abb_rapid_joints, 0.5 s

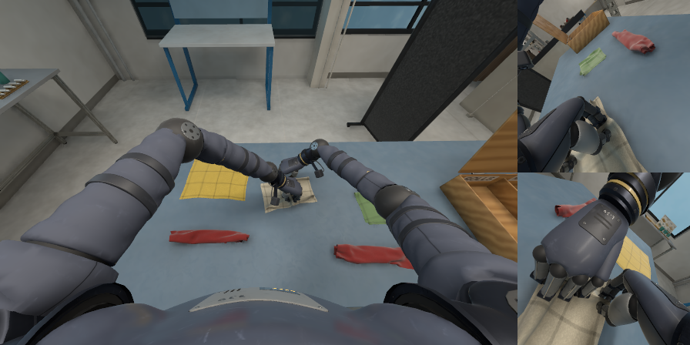R joints 49 24 -62 54 93 -65 -81, 566 -130 35, 0 0 -100, -4 100 0, 0, tips 17 43 122, 21 57 125, 4 57 124, -13 53 122, -28 55 109. L joints 83 -8 -140 68 -21 11 114, 464 -136 36, 0 0 -100, -5 100 0, 0, tips 16 -43 122, 21 -58 125, 4 -58 124, -13 -54 122, -28 -56 110. Torso joints 833. Base. Head 0 54. Camera 123 0 715, 58 0 -81, 0 -100 0
T_ROB_R: MoveAbsJ [49.3,24.3,-62.1,54.0,93.5,-64.7,-81.1], vmax, fine, tool0;
T_ROB_R: g_MoveTo 0.0;
T_ROB_R: Set_thumb [16.5,43.3,122.1];
T_ROB_R: Set_index [21.4,57.3,125.1];
T_ROB_R: Set_middle [4.1,57.1,123.8];
T_ROB_R: Set_ring [-12.7,53.4,121.9];
T_ROB_R: Set_little [-28.0,55.4,109.1];
T_ROB_L: MoveAbsJ [82.5,-7.8,-139.7,67.5,-21.3,10.8,113.9], vmax, fine, tool0;
T_ROB_L: g_MoveTo 0.2;
T_ROB_L: Set_thumb [16.2,-42.7,121.7];
T_ROB_L: Set_index [20.6,-58.3,124.9];
T_ROB_L: Set_middle [3.7,-57.6,124.2];
T_ROB_L: Set_ring [-12.5,-54.0,121.9];
T_ROB_L: Set_little [-27.6,-56.0,109.6];
Set_torso [833.4];
Set_base [0.0,0.0,0.0];
Set_head [0.0,54.3];

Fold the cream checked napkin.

T_ROB_R: MoveAbsJ [50.5,27.1,-61.5,60.0,93.2,-66.6,-76.5], vmax, fine, tool0;
T_ROB_R: g_MoveTo 0.5;
T_ROB_R: Set_thumb [16.5,53.0,118.1];
T_ROB_R: Set_index [20.7,50.1,122.0];
T_ROB_R: Set_middle [3.9,54.7,122.9];
T_ROB_R: Set_little [-27.9,55.3,109.1];
T_ROB_L: MoveAbsJ [87.2,-6.7,-138.4,72.5,-27.6,10.8,122.2], vmax, fine, tool0;
T_ROB_L: g_MoveTo 0.0;
T_ROB_L: Set_thumb [17.1,-52.0,118.2];
T_ROB_L: Set_index [20.8,-50.6,122.5];
T_ROB_L: Set_middle [3.9,-55.2,123.0];
T_ROB_L: Set_ring [-12.5,-54.4,121.6];
T_ROB_L: Set_little [-27.1,-55.5,109.5];
Set_base [0.1,0.0,0.0];
Set_head [-0.1,54.3];
